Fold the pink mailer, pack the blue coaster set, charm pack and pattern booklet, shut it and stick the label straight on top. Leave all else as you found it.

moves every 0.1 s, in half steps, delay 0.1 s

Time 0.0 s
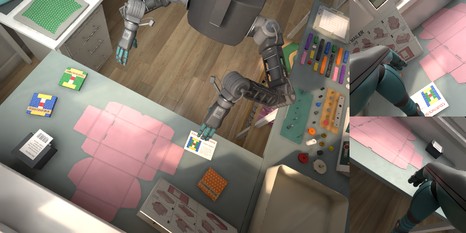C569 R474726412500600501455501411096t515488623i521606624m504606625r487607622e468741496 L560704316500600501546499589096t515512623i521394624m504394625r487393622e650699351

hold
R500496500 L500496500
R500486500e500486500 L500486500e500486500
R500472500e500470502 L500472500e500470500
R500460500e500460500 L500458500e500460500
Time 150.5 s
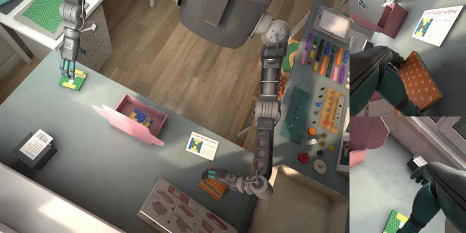C569 R419716385498600495475494403096t515478617i521616618m504616619r488617616e448610476 L578741260476594475577502436096t515515622i521391622m504393624r487395621e634706337

L444474575502492500500
L437486582502492502500t499480504r501505501
L433492582500492502500e490544546
L433494584500494502500e484540545
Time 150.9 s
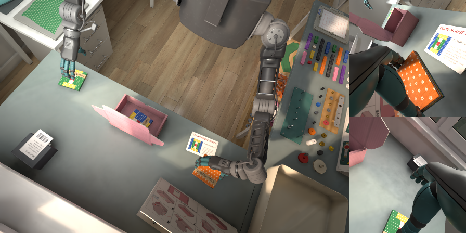C569 R419716386498600495475495403096t515478617i521616618m504616619r488617616e448610476 L567734275478594474581502441096t516514622i521391622m504393624r488395621e635714344

L431494585500494502500t498480504e482534541
L431494581500492500500e481528537
L430496579502492500500e476526534
L428496579502494502500e474524532
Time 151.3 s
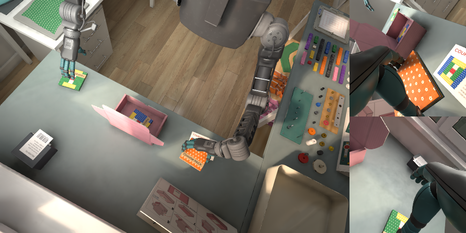C569 R419716386498600495475495403096t515478617i521616618m504616619r488617616e448610476 L552732293480594472584502446096t515515622i521391622m504393624r488395621e631722354

L426496579500494502500e470522531
L426496577500494500500t497480504e466518531
L422496574500492502500e463512523
L417498568500492502500e475502506
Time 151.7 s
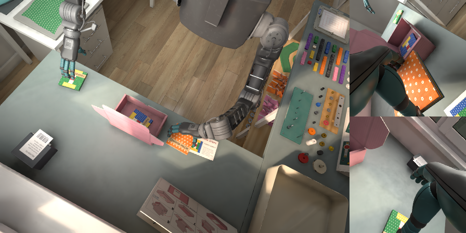C569 R419716386498600495475495403096t515478617i521616618m504616619r488617616e448610476 L537731311481594471587502451096t515515622i521391622m504393624r488395621e625727360

L414498561500494502500e478492485
L409498555500494502500e477480467
L404500552500494502500e471472456
L404502548500494500500e463464453
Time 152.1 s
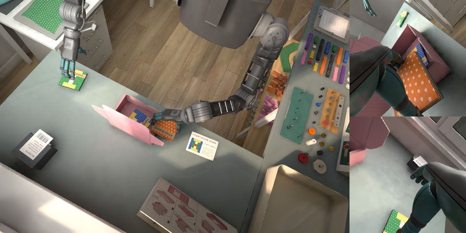C569 R419716386498600495475495403096t515478617i521616618m504616619r488617616e448610476 L518731325482594470590503456096t514515622i521391622m504393624r488395621e619725358

L403502542500492502500t499481505i500511503m499508502e453460452
L404504538500492502500e447456455
L425506525502494502500e453462468
L449504513500494502500e464478487
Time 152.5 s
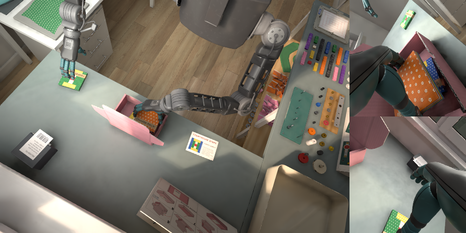C569 R419716386498600495475495403096t515478617i521616618m504616619r488617616e448610476 L497732334485594469592502461096t513516621i521392623m504393625r488396622e609717348

L477502505t500480505i500509503r500502501
L494500501
hold
hold
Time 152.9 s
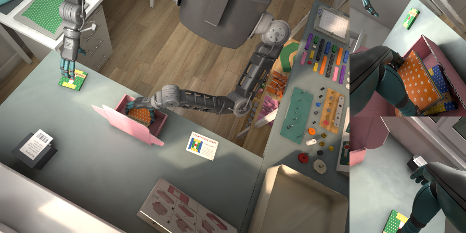C569 R419716386498600495475495403096t515478617i521616618m504616619r488617616e448610476 L490733336485594469593503464096t514516622i521391622m504393625r488396622e604714347

hold
hold
L490522497
L481544495
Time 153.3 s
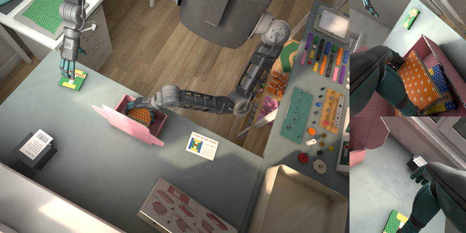C569 R419716386498600495475495403096t515478617i521616618m504616619r488617616e448610476 L490733336485594469593503464096t514515622i520391622m504393625r488396622e604714347

L482556490500502500500
L490558487
L497554490500502500500
L497544496500504500500
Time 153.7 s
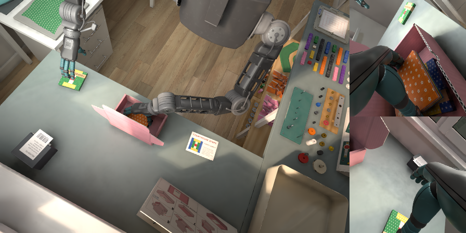C569 R419716386498600495475495403096t515478617i521616618m504616619r488617616e448610476 L487745334485594469593503463096t514515622i520391622m504393625r488396622e603716349

L498534498
L500526498500502500500
L500516500
L500506500
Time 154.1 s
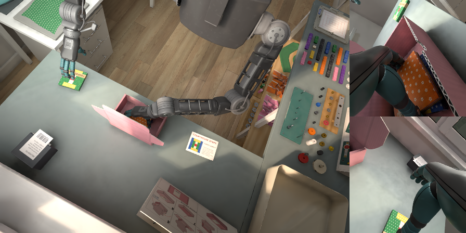C569 R419716386498600495475495403096t515478617i521616618m504616619r488617616e448610476 L487752334484594469592503461096t514516622i521391622m504393625r488396622e604717350

Lt501481505
hold
L500500500500500500500
hold
hold
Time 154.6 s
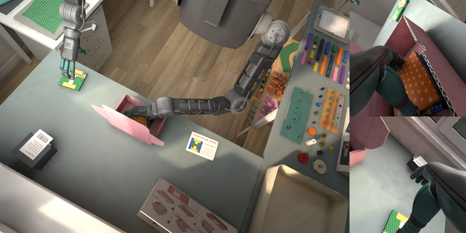C569 R419716386498600495475495403096t515478617i521616618m504616619r488617616e448610476 L487752334484594469592502461096t514516622i521392623m504393625r488396622e603717351

hold
L500500500500500500500
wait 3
Lt502482505
Lt501492503i500504502m500504501r500501500
Lt499500500i500499500m500499500r500499500
Lt499502499i500498499m500497499r500497500
Lt500504497i500497497m500496497r500495498
